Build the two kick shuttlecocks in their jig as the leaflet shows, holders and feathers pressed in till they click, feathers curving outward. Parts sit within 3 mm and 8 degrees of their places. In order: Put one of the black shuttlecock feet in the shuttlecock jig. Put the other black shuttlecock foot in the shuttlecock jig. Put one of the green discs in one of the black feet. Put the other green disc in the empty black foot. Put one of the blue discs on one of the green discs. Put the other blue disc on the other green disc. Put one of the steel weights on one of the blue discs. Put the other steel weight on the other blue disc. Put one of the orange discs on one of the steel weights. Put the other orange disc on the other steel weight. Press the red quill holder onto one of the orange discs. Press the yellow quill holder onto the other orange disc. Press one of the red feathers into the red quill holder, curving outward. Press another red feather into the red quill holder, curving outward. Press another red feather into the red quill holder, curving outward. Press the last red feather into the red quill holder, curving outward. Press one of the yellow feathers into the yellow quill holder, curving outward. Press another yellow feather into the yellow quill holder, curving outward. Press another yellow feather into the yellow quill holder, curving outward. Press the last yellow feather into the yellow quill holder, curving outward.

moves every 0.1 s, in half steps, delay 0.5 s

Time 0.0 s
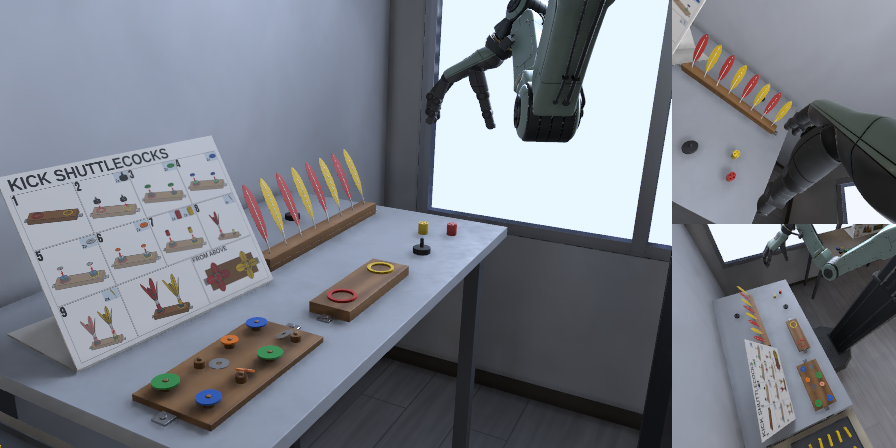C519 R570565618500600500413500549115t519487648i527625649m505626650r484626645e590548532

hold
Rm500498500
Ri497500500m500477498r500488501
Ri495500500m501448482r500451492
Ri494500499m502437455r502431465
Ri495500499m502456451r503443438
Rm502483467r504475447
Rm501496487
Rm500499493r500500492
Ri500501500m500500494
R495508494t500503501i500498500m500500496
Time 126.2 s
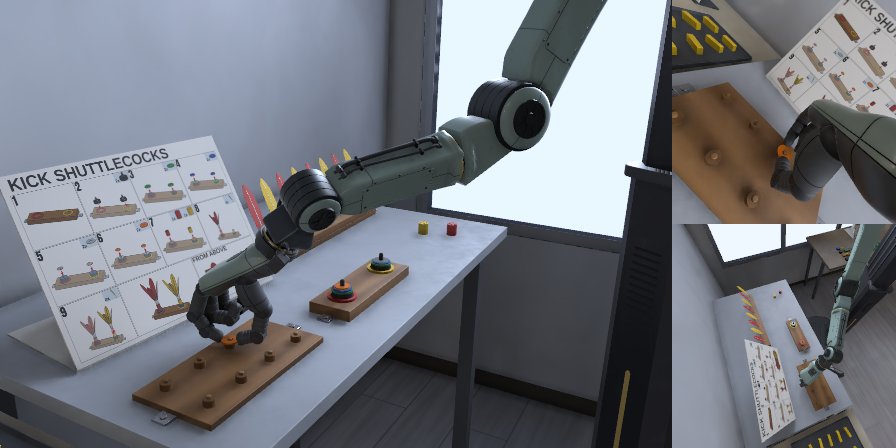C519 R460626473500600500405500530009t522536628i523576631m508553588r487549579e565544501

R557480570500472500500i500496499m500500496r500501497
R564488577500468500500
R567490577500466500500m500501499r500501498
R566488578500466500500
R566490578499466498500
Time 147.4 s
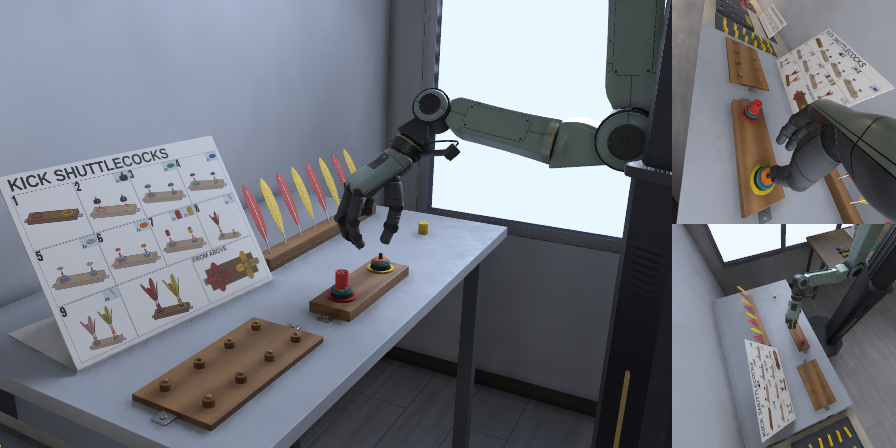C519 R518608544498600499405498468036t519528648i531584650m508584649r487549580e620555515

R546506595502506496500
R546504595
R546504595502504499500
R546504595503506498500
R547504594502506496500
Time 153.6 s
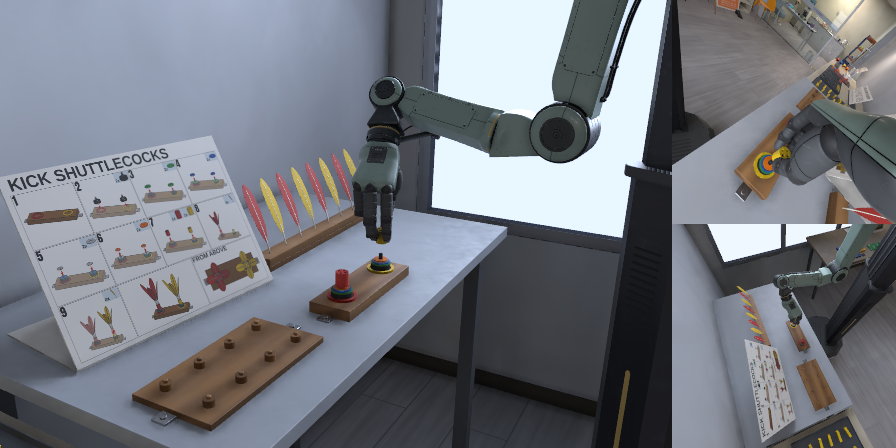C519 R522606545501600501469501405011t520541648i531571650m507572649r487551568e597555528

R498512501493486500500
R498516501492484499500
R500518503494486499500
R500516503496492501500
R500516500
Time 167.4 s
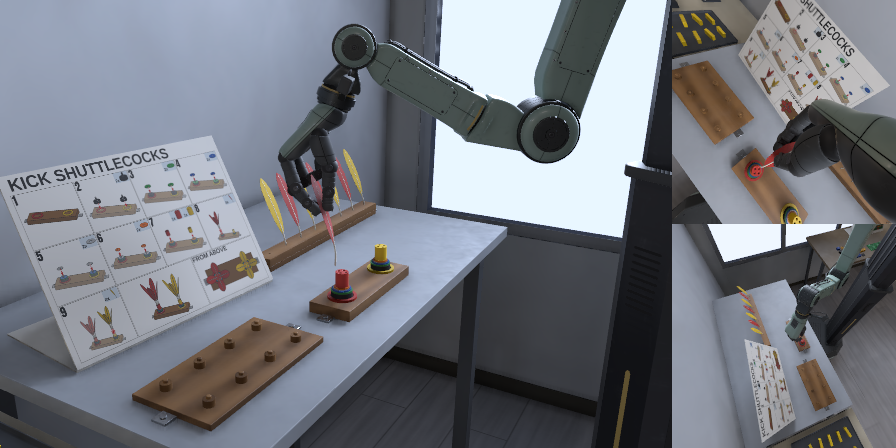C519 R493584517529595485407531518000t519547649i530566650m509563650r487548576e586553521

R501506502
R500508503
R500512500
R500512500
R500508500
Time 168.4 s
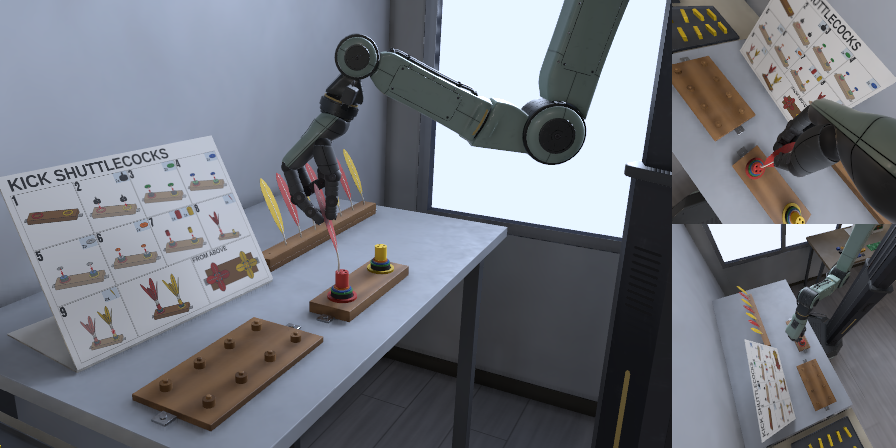C519 R495588517529595486407531517000t519547649i530566650m509563650r487548576e588553521

R498500501503516498500t504531486i497485494m498485492r500500497
R497500500504518495500t504531486i497485494r500500497
R498500501504516495500m499485492r500501497
R498500501503512498500r500501497
R500500500502506499500r500501497
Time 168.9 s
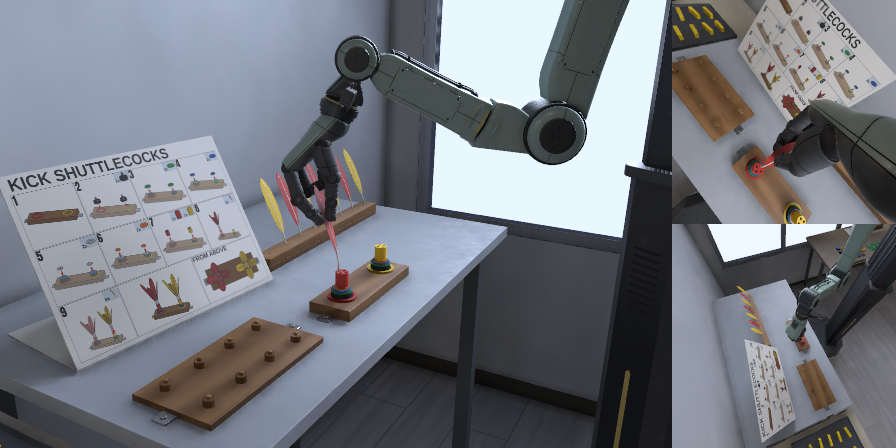C519 R495588517529595485407532520000t520548649i531565650m508563650r487549576e588553521

Rr500501497
hold
hold
R503500500503504500500
R504500499504508502500
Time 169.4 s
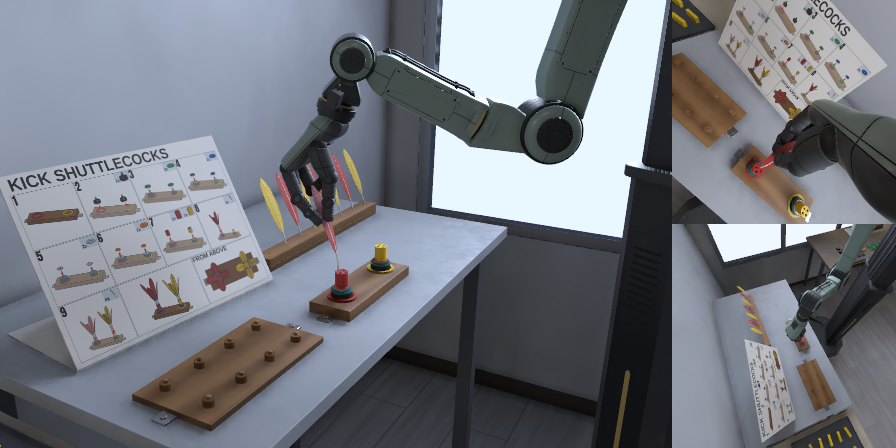C519 R494588517530594484412534534000t521549649i531564650m511562650r487550571e587553521

R504504499503508500500
R504508499503506500500m495484491r500501499
R505512496
R505516496
R508522497
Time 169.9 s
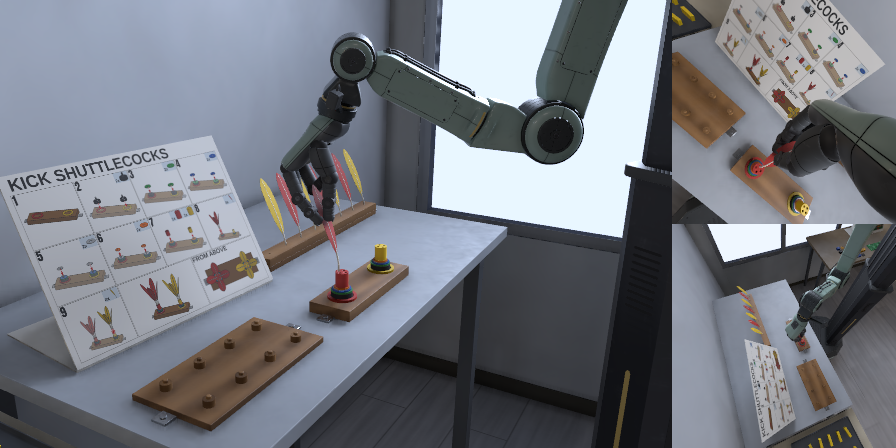C519 R495588517529594485413533536000t520549649i531564650m511562650r487551568e587553520

R509526496
R509526496i496486494m496486493
R510526497
hold
hold
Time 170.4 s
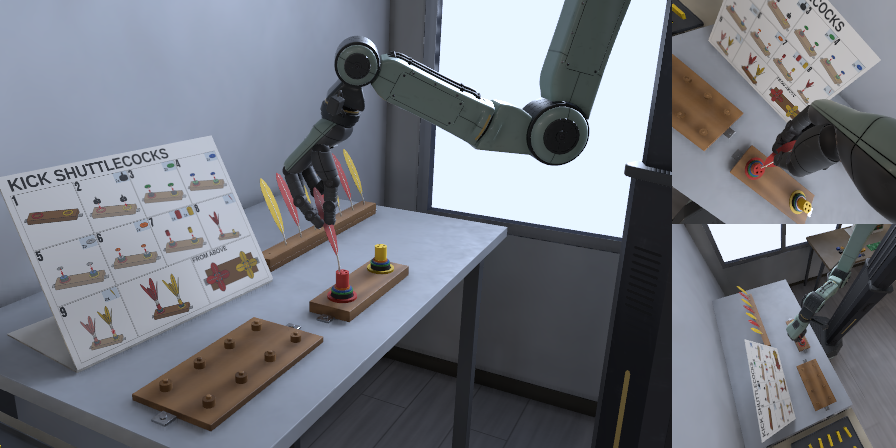C519 R495590517527595485414531540000t520549649i531564650m511562649r487552567e588553520

R509518498
R506510498
R503504500
R500498500
R500494500
R498494501
R500496503
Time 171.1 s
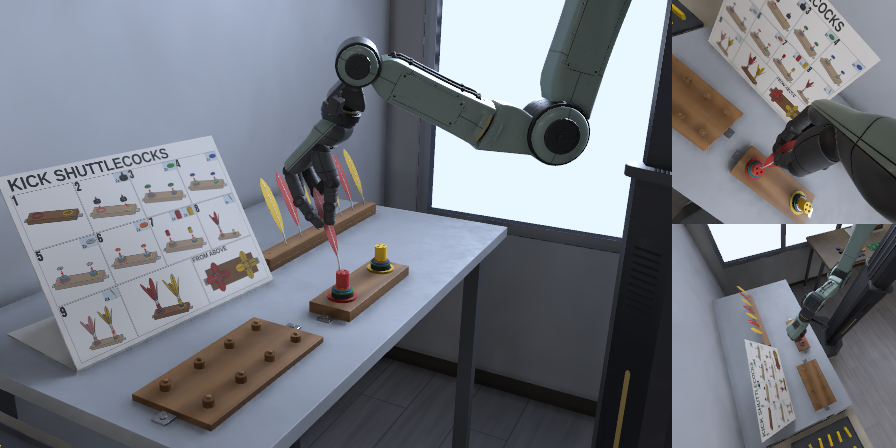C519 R495590517527595485414531540000t520549649i531564650m511562649r487552567e588553520

hold
hold
hold
R499496498500494500500t502524490i497489496m496488494
R499492496500486500500t501517493i498492497m496491495
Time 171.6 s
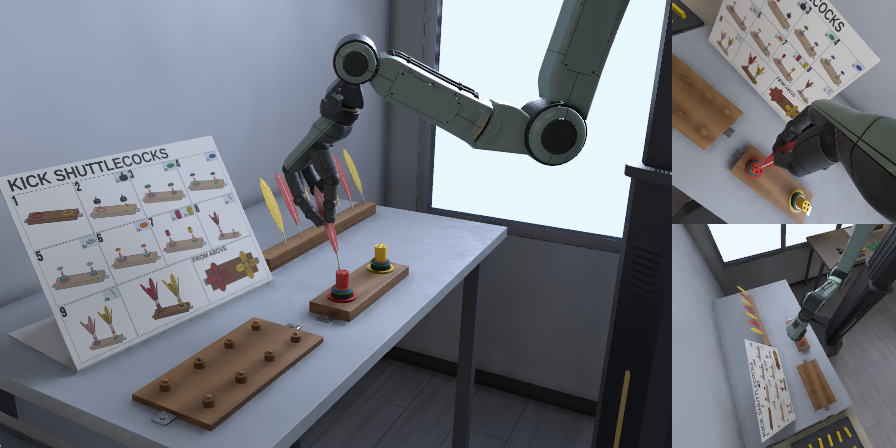C519 R495589517528595485414532540000t521549649i531564650m511562650r487552567e588553520

R497488492500478500500t500513496i498494498m497493497
R497486492500472500500t500510496i499495498m498494497
R497486490500468500500t501508498i499496499m499495498
R499490488500466500500t501507498i500497499m500496498
R500494487500464500500t500506498m500497498r500499501
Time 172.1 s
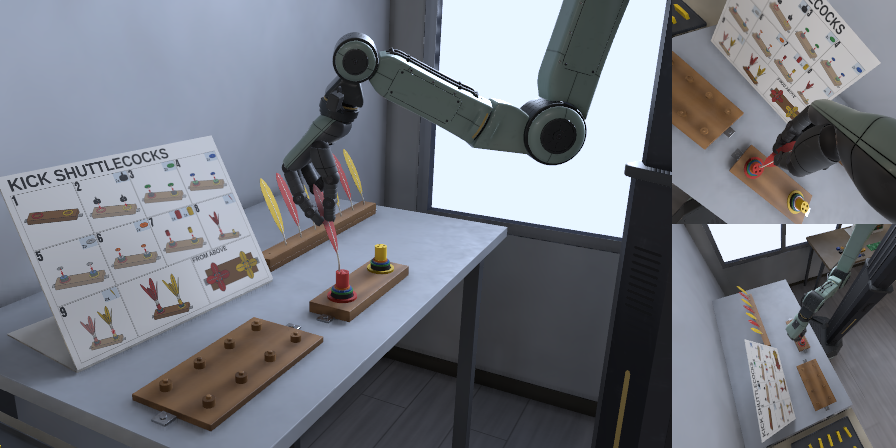C519 R495588517529595486413532537000t520549649i531565650m510563650r487552567e587553520

R503498488500464500500t500506498i500498499m500497499r500499502
R503500488499464498500t500505498r500499503
R503500488499464498500m499497499r500499503
R503498488500466500500t500504499r500499503
R505500486498466501500m500498499r500499503
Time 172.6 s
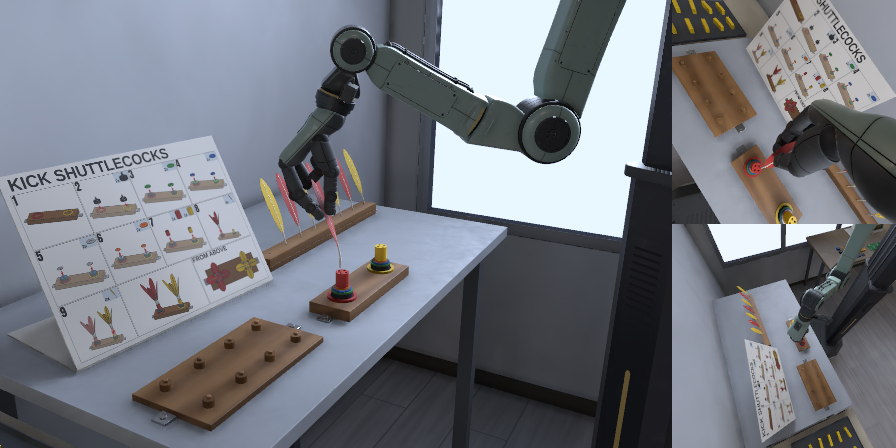C519 R494585514532595497405532507000t520547649i531565650m509563650r487552568e585553520

R505500486498464501500
R504500489500464500500i499499500r500500502
R503500488500464500500
R505500486500466500500
R505498486500466500500i500498499
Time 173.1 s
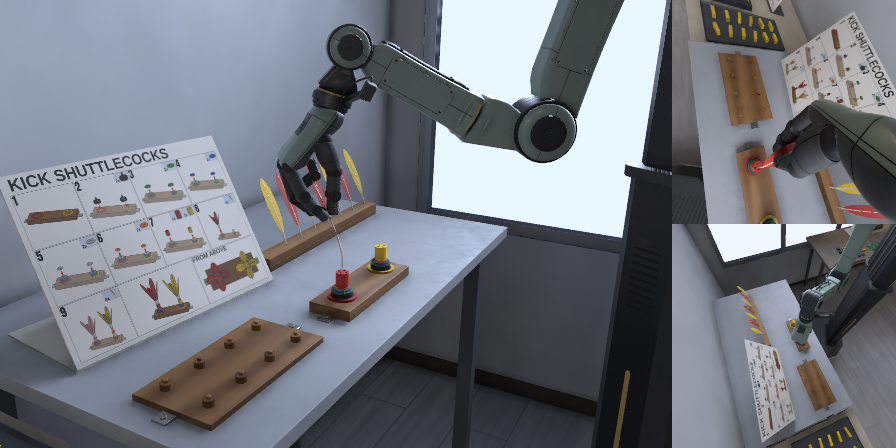C519 R495584511531595507408532477000t520546649i531565650m508563650r487550572e584552520

R503498488500464500500
R503500488500464500500
R506500488500466500500r500499501
R506500488502466499500
R506500488502464499500
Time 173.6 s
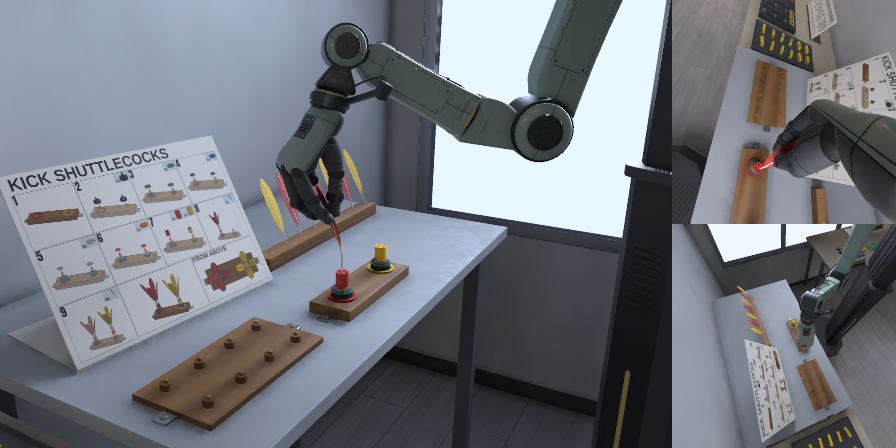C519 R496585508527595517421532447000t520546649i530565650m509563650r487550574e582552520

R504500489499466498500
R503498490499472498500
R502498493500478500500
R504500495500486500500
R502500496500494500500
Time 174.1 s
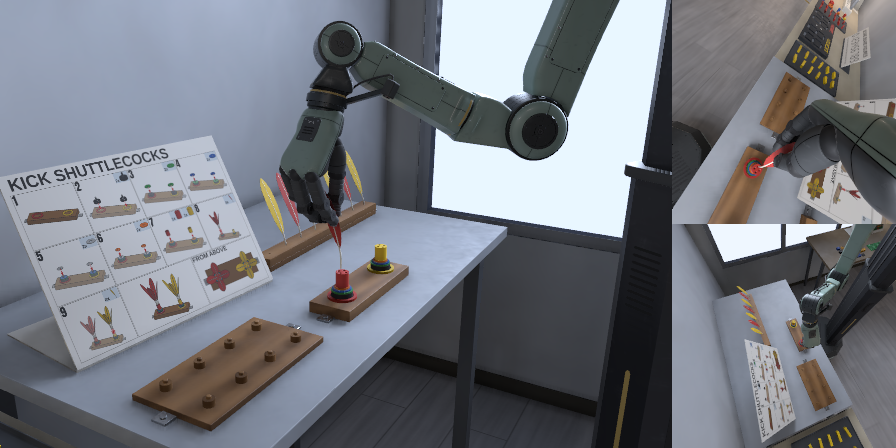C519 R497584505519594526444533424000t520546649i531565650m509563650r487549575e580551519

hold
R500500500
hold
hold
R505504506
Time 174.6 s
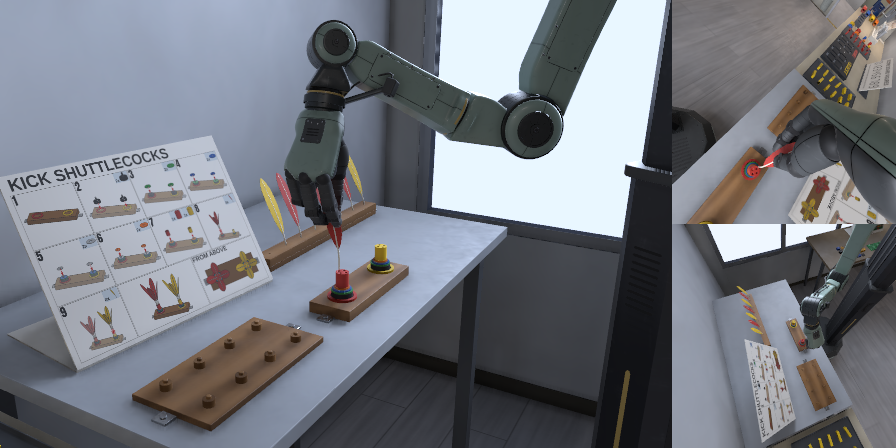C519 R498584503513594530462533414000t520546649i531565650m509563650r487549575e577551519

R506508511
R504508509
R501506504
R498506501
R497508500
R500510500
R502514499500498500500
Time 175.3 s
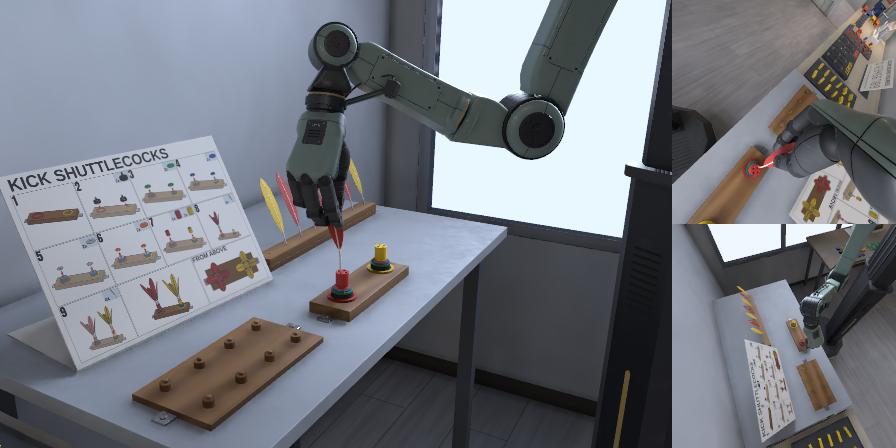C519 R499585504513594530462533414000t520546649i531565650m509563650r487549575e578551519

hold
R500502500
hold
hold
R500500500500504500500t500511496i499496498m499495497
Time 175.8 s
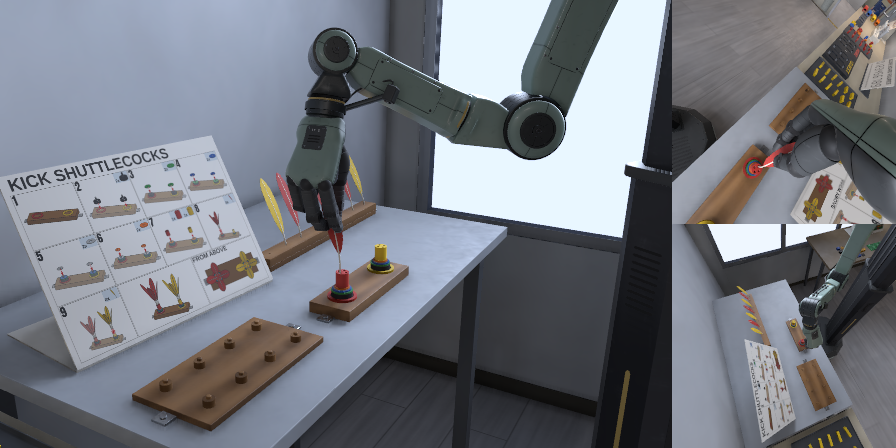C519 R498587505513594530462533414000t520546649i531565650m509563650r487549575e579551519

R498500501500506500500t501521492i498491496m499490495r500501499
R498500501500506500500t503531486i497486494m498486492r500501497
R498500501500506500500t503531486i497485494m498485491
Rr500501497
Rr500501497
Rr500501497
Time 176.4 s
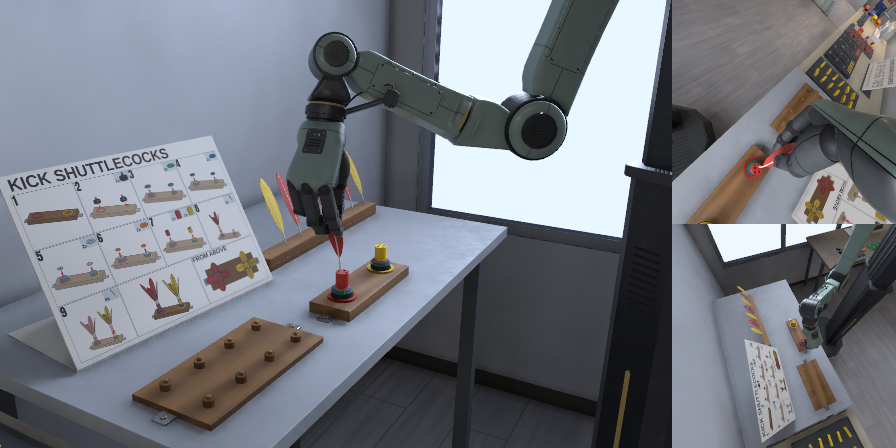C519 R498589504514594530461533414000t520547649i531565650m508563650r487549575e579551519

hold
Rr500501498
hold
hold
R501500502500502503500
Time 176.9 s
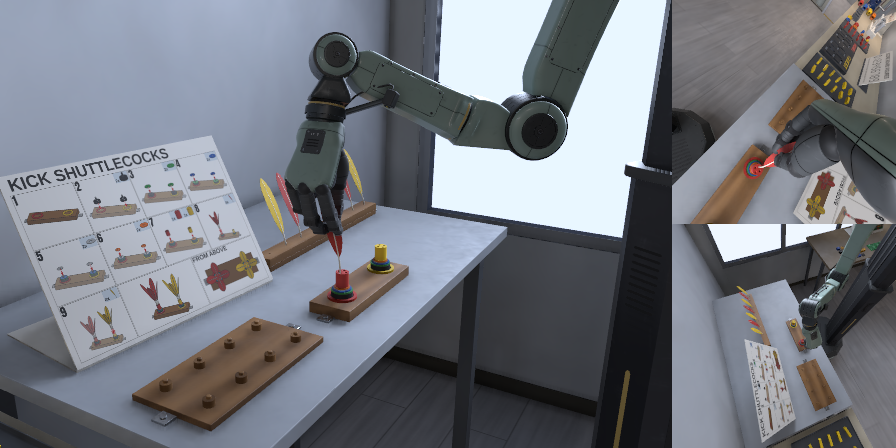C519 R498589505515594529458533415000t519548648i531563649m508563650r487551571e579551519

R504502505498506504500
R506510505
R506518505
R504522505
R505528506502500499500
R506528511
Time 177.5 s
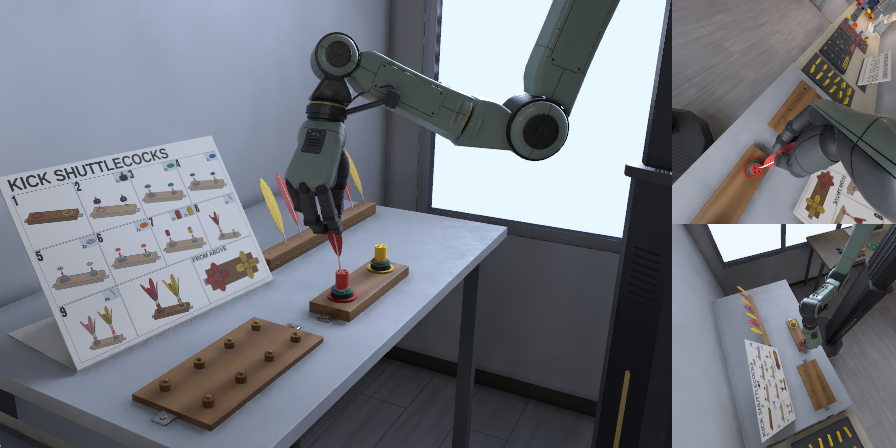C519 R498589505514595528456532416000t519548648i531563649m508563650r487552568e581552520

R506528511
hold
hold
hold
R505520506
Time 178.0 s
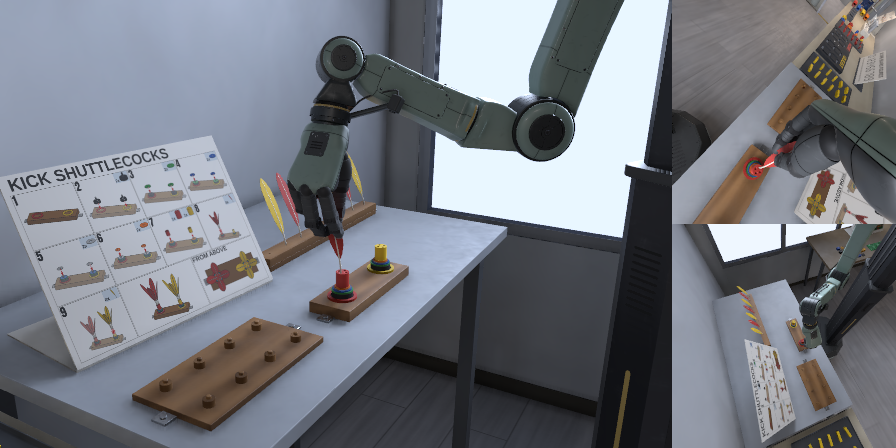C519 R499590505513595528455531416000t519548648i531563649m508562649r487552568e582552520

R504512505
R502504503
R501498502
R500494500
R500494497
hold
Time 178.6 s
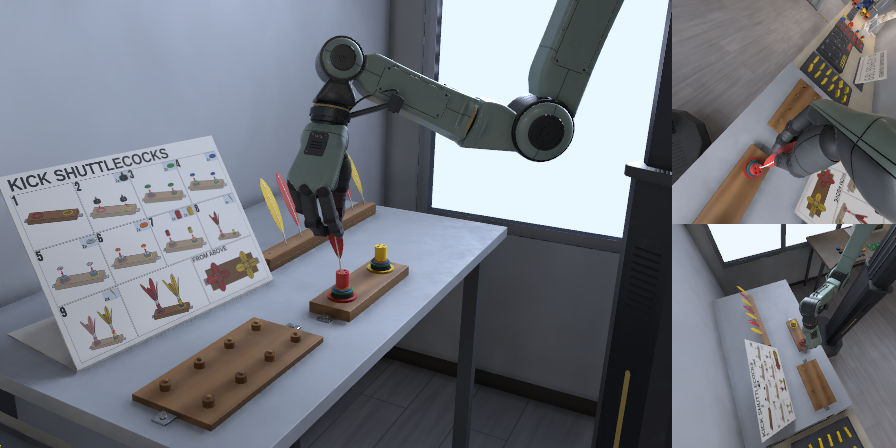C519 R499590505513595528455531416000t519548648i531563649m508563649r487552568e582552520

R499498498
hold
hold
R498496501500506500500t504528488i496488495m499486493r500500499
R497492502500514500500t503521492i497492497m499489495
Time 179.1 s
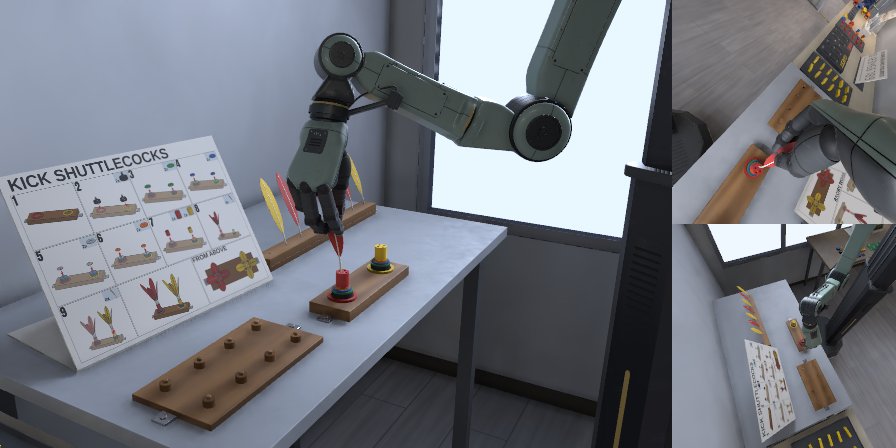C519 R499589505514595528455532416000t519548648i531563649m508563649r487552568e581552520

R495488504500522500500t502515495i498494498m499492497
R493486508500528500500t501512496i499495498m498493497
R488488517500532500500t501509497i499496498m499495497
R482492526500534500500t500508498i499497499m499496498
R479498538501534502500t500507498i500498499r500500501
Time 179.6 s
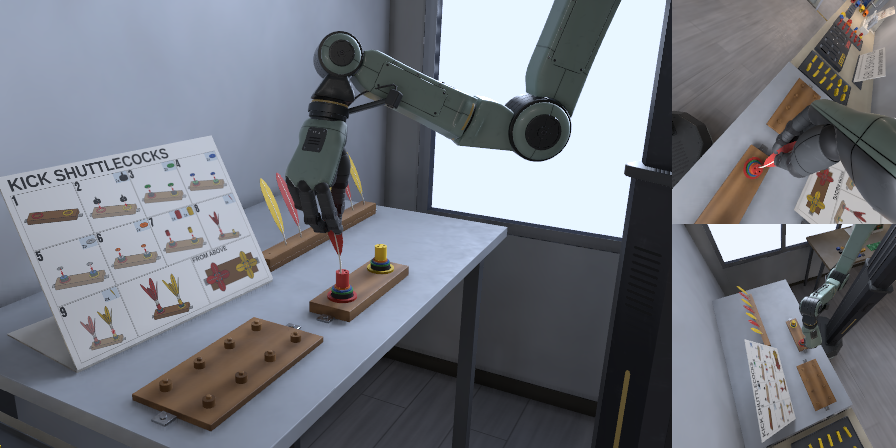C519 R498588505515595528452532418000t520548648i531564650m509563650r487552567e581552520

R476502548501536502500t500506498m500497498r500499502
R473504550500536500500t500505498i500498499r500499503
R473504550500534500500m500497499r500499503
R473504550501534502500t500504499r500499503
R474506549501536502500r500499503
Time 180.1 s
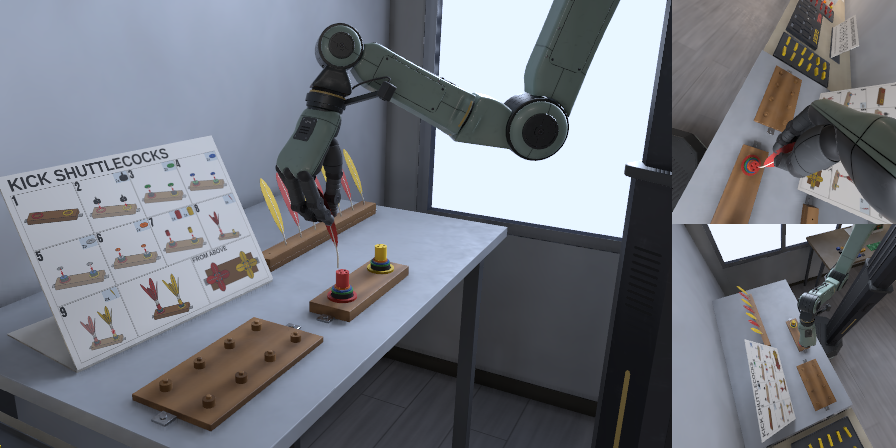C519 R495585509522595522431532435000t519547649i531565650m508563650r487552567e580551520

R474506549501536502500
R474504549501534502500t500504499i499499500r500500502
R475504551501534502500
R475504551500536500500
R474504549500536500500m500498499r500499501
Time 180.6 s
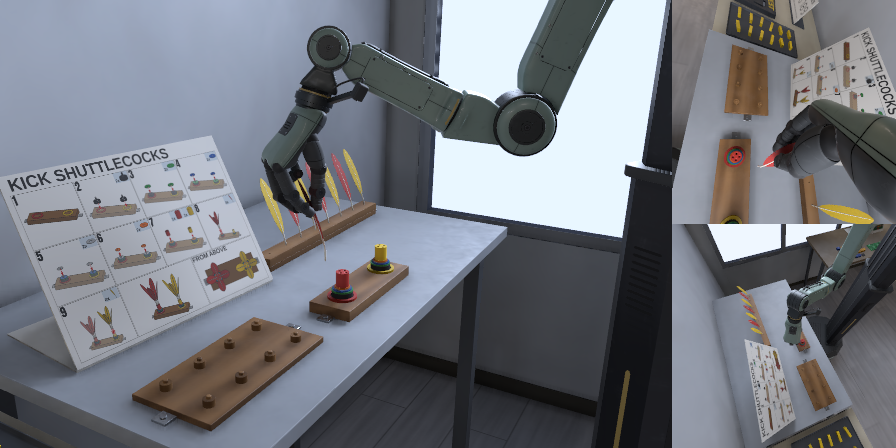C519 R488586523529595513413532462000t519547649i531565650m508563650r487550571e577550523

R473504550503534500500
R475504551503534500500
R475504551501534502500
R475506551501536502500
R474504549501536502500
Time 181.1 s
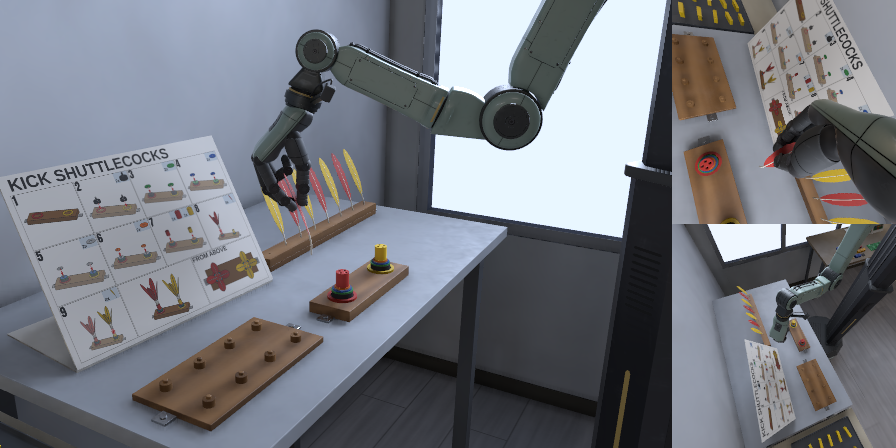C519 R481588536532595502405532494000t519546649i530565650m508563650r487550574e573549527

R471506549501532502500
R469510548501528502500
R464516542502520499500
R460520537503512500500
R463520527501506502500
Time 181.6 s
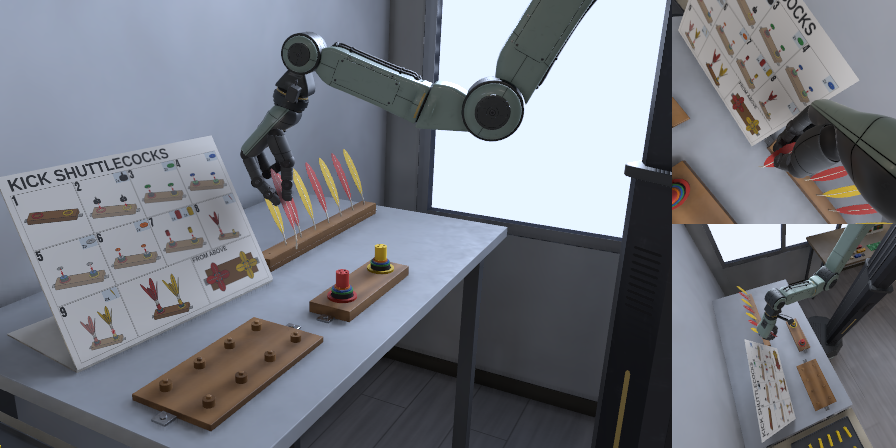C519 R473589551530595491410532530000t519546649i530565650m508563650r487549575e565545532

R471516519
R484508509
hold
hold
hold
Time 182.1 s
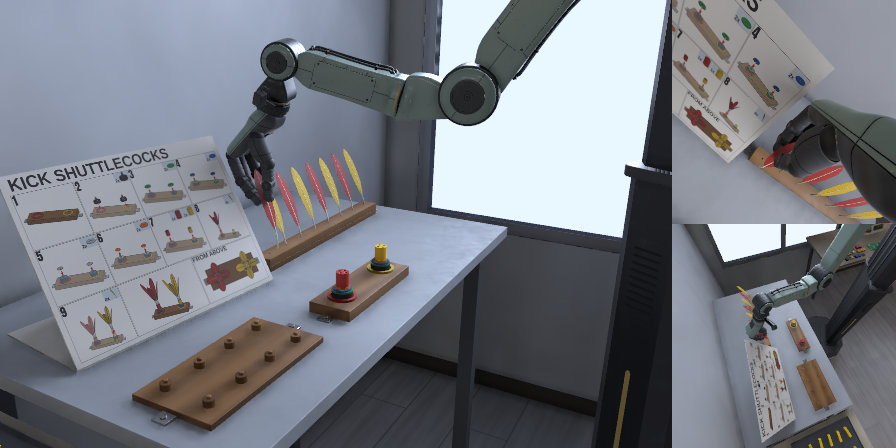C519 R464593562529595486416532545000t519546649i530565650m508563650r487549575e557540536

hold
R497502500
R497506500
hold
R501504502
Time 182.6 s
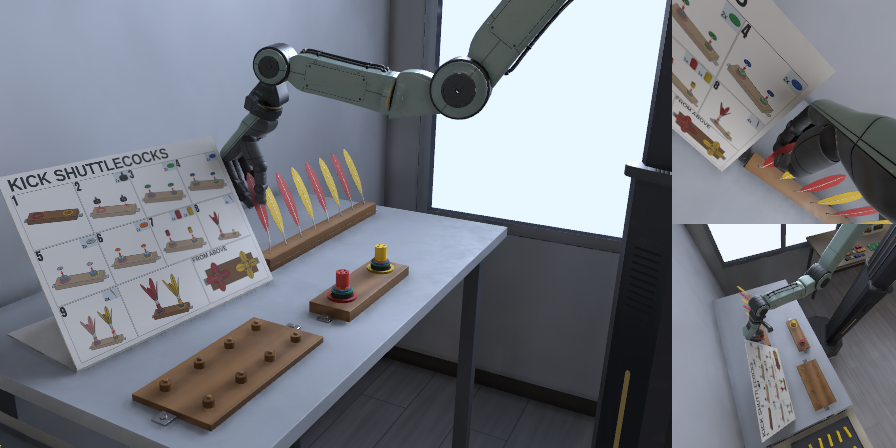C519 R461595563528595486416532545000t519546649i530565650m508563650r487549575e554538537

R501506502
R501510502
R501512502
R500514500
hold
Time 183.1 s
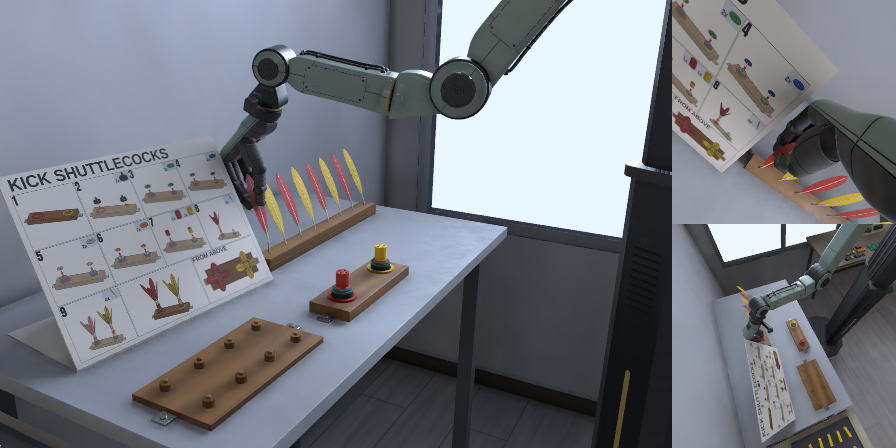C519 R460596563528595486416531545000t519546649i530565650m508563650r487549575e554538537

hold
hold
R503504500
R502510499
R500510500
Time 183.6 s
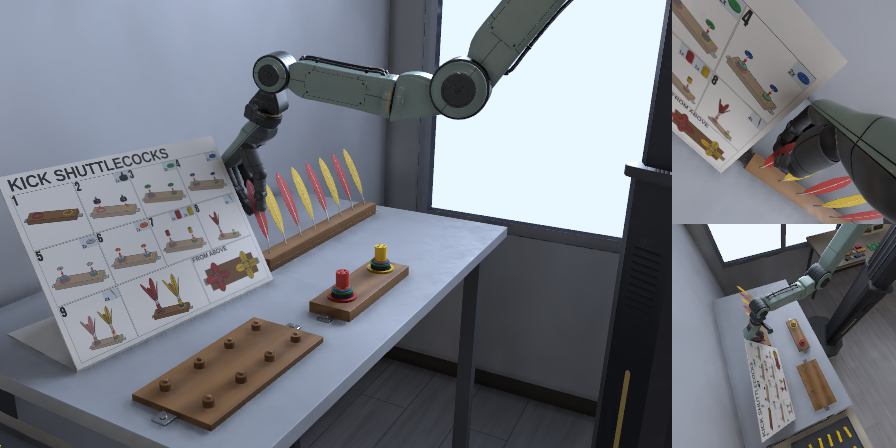C519 R460599564528595486416532545000t519546649i530565650m508563650r487549575e554538537

R500508500
hold
hold
Rt500503499
R500504500t500501500i500499500m500499500
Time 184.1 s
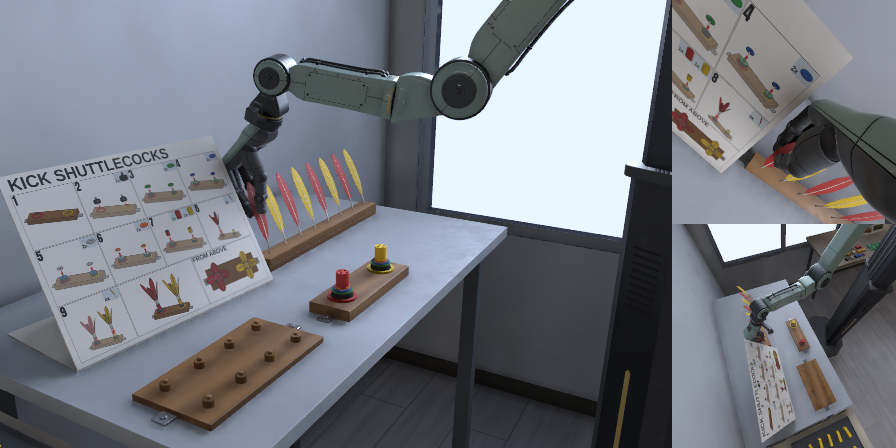C519 R461600563528595486416532545000t519546649i530565650m508563650r487549575e554538537

Rt500499500i500501500m500501500
hold
Rt500499500i500502500m500501500
Rm500501500
Rt500497500i500503500m500503500
Rt500494500i500506500m500508500r500500502
Rt500491500i500509500m500511500r500500503
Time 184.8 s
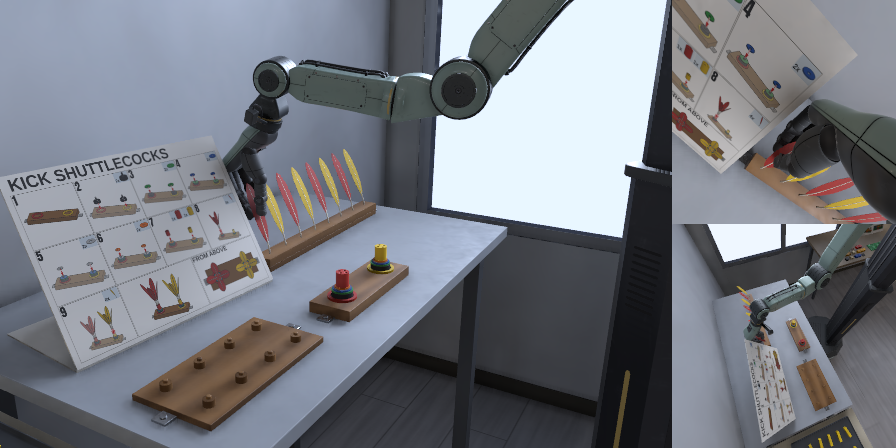C519 R460601564528595486416531545000t519545649i530565650m508563650r487549575e554538537

Rt500490500i500510500m500512500r500500504
hold
Rt501497500
Rr500500501
hold
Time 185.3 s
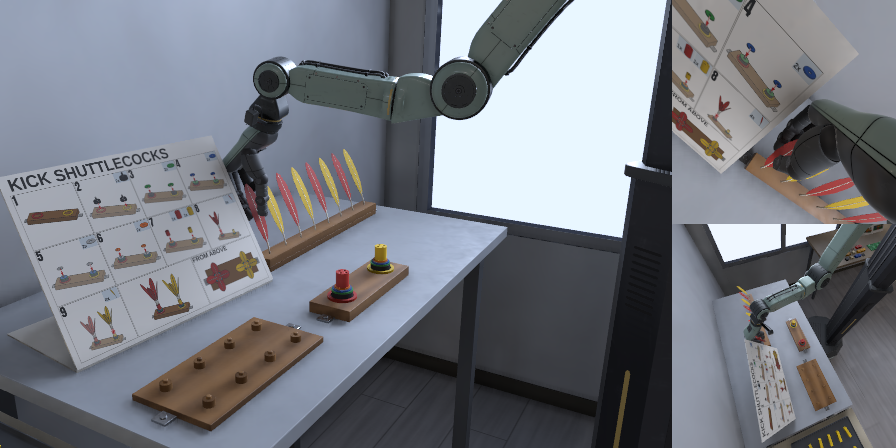C519 R460601564528595486416531545007t519542649i530570650m508568650r487549575e554538537

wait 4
R500496500501500502500
R495482504504500505500
R489464508504500509500
R481442511508500514500
R477428519510500517500
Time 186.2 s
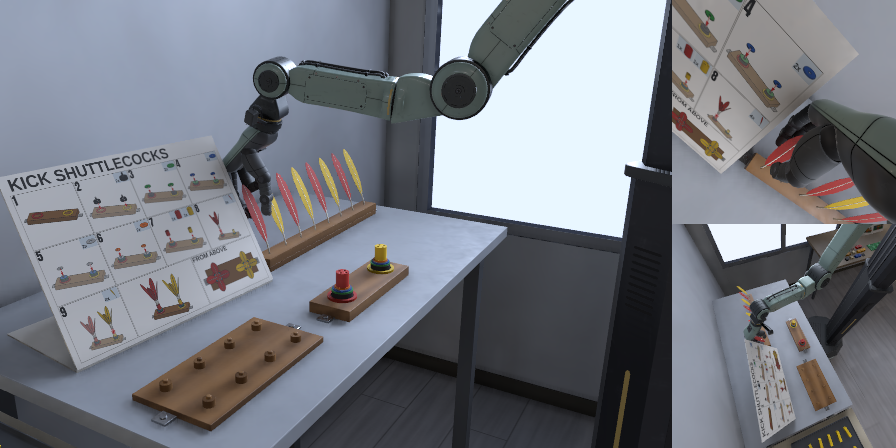C519 R460601564528595486416531545028t520533649i530580650m508580650r487549580e554538537

R484426539506500515500
R501436562503500510500
R522462581500502500500
R538488591496504491500
R543498595492502489500
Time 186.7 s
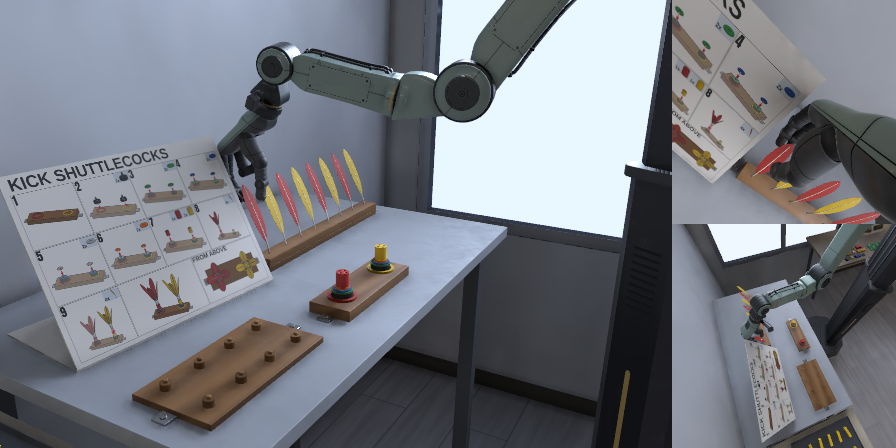C519 R457591566520598491414521546028t520533649i530580650m508580650r487549580e555539537

R545500594492502489500
R546498593493502488500
R546498593494502489500
R543498592494504489500
R544502589494504489500
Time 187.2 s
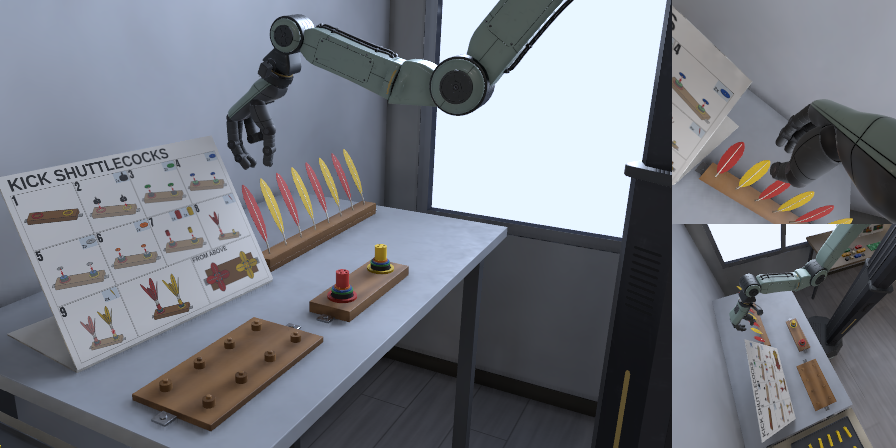C519 R461580586518598491414520548028t520533649i530580650m508580650r487549580e555537544

R546516568496502491500
R543534541497502492500
R536548511
R532556489
R529560481
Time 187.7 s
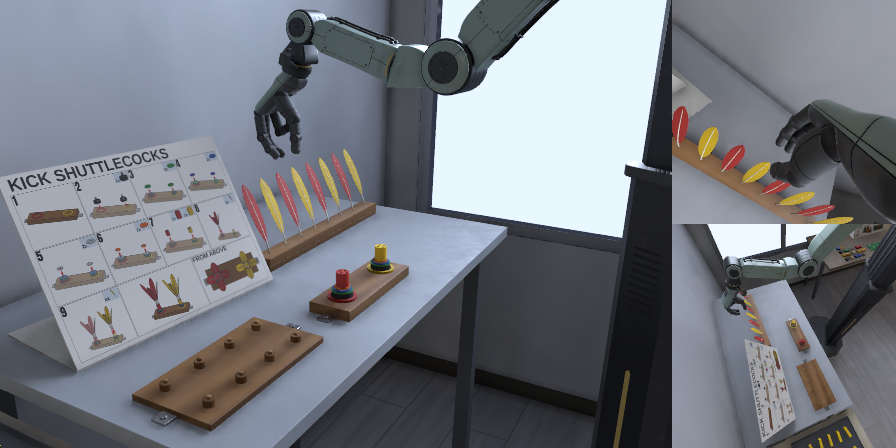C519 R474580611528595484418532548028t520533649i530580650m508580650r487549580e554531559

R527558483
R523548488
R518534491
R510518493
R503506498
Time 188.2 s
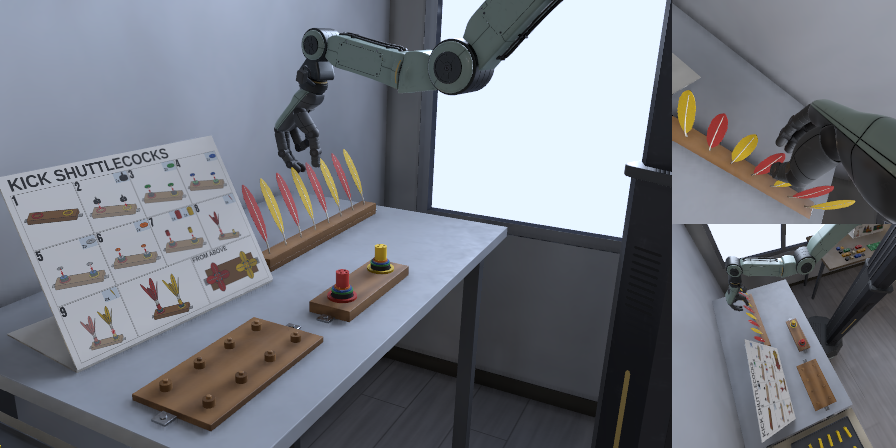C519 R485591617532593481420537548028t520533649i530580650m508580650r487549580e558531563

hold
R500500500
Rt500503500i500498500m500497500
Rt500507500i500495500m500494500
Ri500495500m500494500
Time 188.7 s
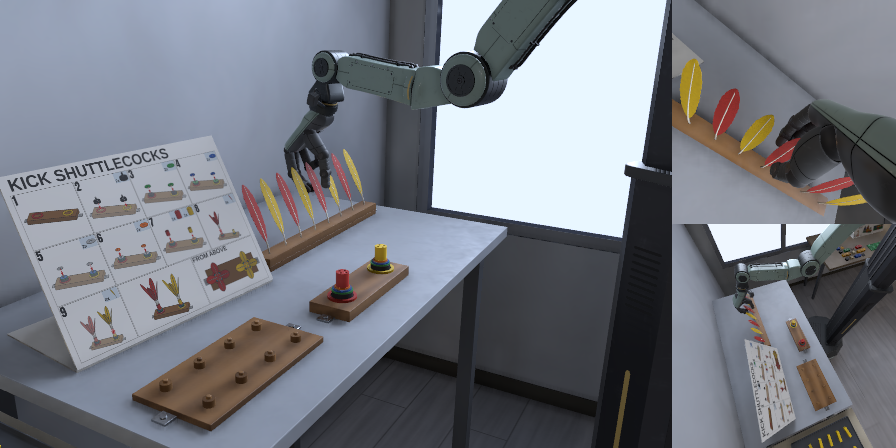C519 R489601615531593481420536548028t520533649i530580650m508580650r487549580e563536559

Rt500506500i500494500m500494500
Rt500506500i500494500m500494500
Rt500506500i500494500m500494500
Rt500506500i500494500m500494500
Rt499506499i500494499m500494499
Rt499505499i500494499m500495499
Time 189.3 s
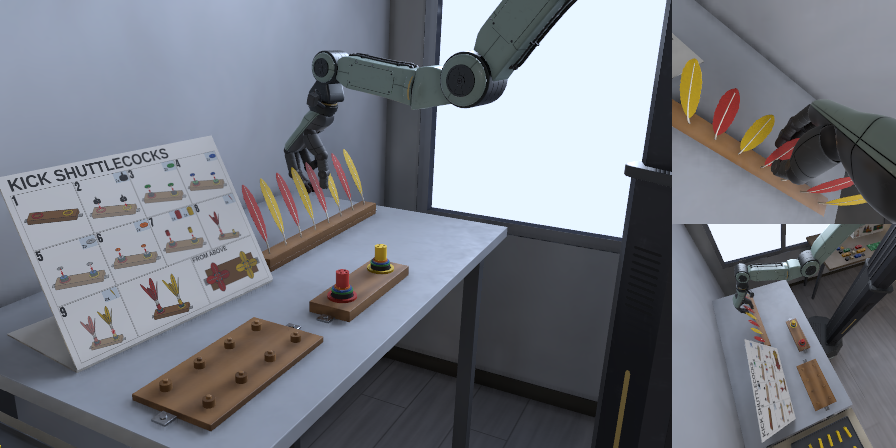C519 R489601615531593481420537548017t520538649i530575650m508574650r487549580e563536559

Rt500503499i500499500m500498499r500500499
Rr500500498
Rr500500497
Ri500499499
R500498500
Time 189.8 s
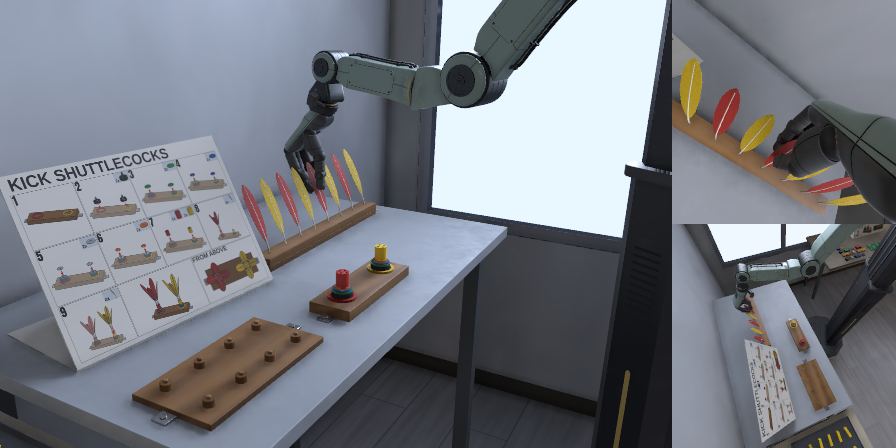C519 R489601615531593481420537548000t520547649i531566650m508565650r487549580e563536559

R498482501
R498462501
R505446496
R513440488
R530442470
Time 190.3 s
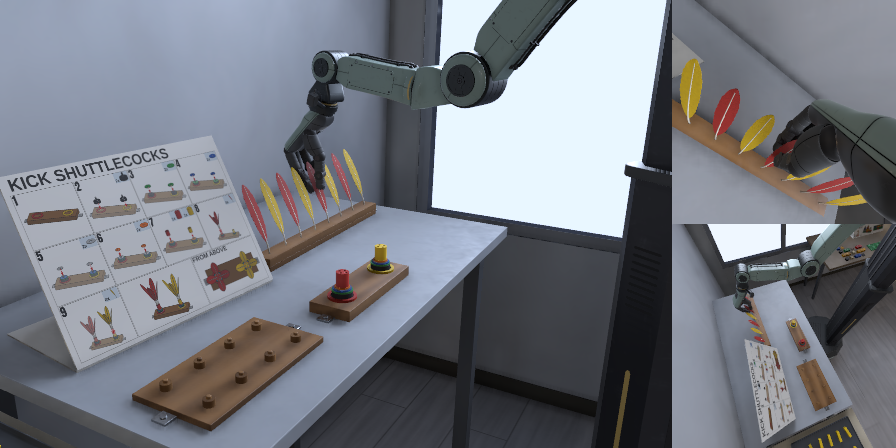C519 R489601615531593481420537548000t520547649i531566650m508565650r487549577e563536559

R542450449497498500500
R528472424497498500500
R504490405498498501500
R490498396
R487500395497498500500
